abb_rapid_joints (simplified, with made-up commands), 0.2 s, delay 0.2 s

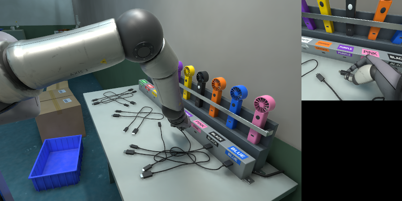R joints 113 22 21 92 -37 7 50, 576 -64 853, -1 65 -76, 94 -24 -22, 0, tips 12 30 105, 14 46 106, 6 37 55, -8 35 50. Torso joints 780. Base. Camera 170 -573 1269, 45 78 -43, 87 -49 1
MoveAbsJ [113.0,22.4,21.3,92.1,-37.4,7.4,50.5], v10, fine, tool0;
g_MoveTo 0.0;
Set_thumb [11.7,30.1,104.8];
Set_index [13.7,46.5,105.9];
Set_middle [5.6,36.8,55.0];
Set_ring [-8.1,34.6,49.7];
Set_torso [779.7];
Set_base [0.0,0.0,0.0];

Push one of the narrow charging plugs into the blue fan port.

MoveAbsJ [119.6,17.0,15.0,85.8,-18.7,-15.7,65.1], v150, fine, tool0;
Set_thumb [13.7,41.9,100.8];
Set_index [15.3,34.8,101.9];
Set_middle [5.6,37.9,53.4];
Set_ring [-8.1,35.8,47.5];
